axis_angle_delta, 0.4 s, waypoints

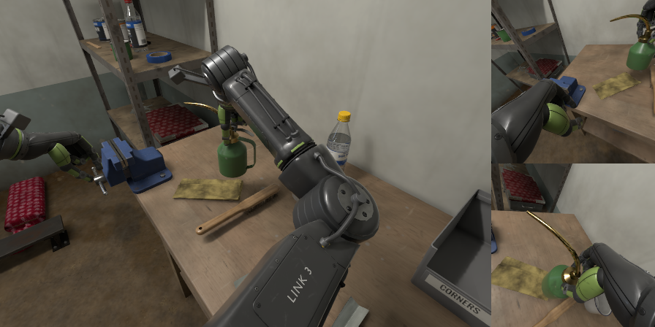R 609 -186 201, 1 10 -100, 99 -10 0, 20, tips 19 23 124, 14 70 125, 7 45 63, -10 42 56, -22 42 51. L 469 111 180, 7 -39 -92, -100 -1 -8, 12, tips 15 -28 125, 15 -66 126, 7 -43 74, -10 -40 66, -21 -39 59. Camera 59 -308 529, 79 13 -60, 13 -99 -4

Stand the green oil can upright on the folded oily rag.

right position: 0.9 6.9 -4.4; rotation: 0.03 -0.03 1.00 2.9; gripper: 0.5; thumb: -0.1 2.9 -1.0; index: 0.5 -2.8 -0.9; middle: 0.0 0.0 0.1; ring: 0.0 0.0 0.0; little: 0.0 0.0 0.0
left position: 0.0 0.1 0.0; thumb: 0.0 0.0 0.0; index: 0.0 0.0 -0.1; middle: 0.0 -0.1 -0.1; little: 0.0 0.0 0.0
